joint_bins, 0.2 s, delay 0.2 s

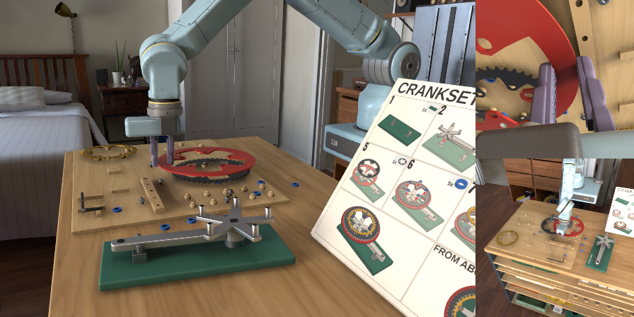R joints -5 55 5 77 -19 56 -90, 677 88 920, 1 1 -100, 100 -8 0, 18. Torso joints 582. Base. Camera 822 866 1156, -34 -89 -29, -93 35 1

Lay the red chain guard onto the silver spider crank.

112 137 125 107 126 143 143 0 128 128 128 128
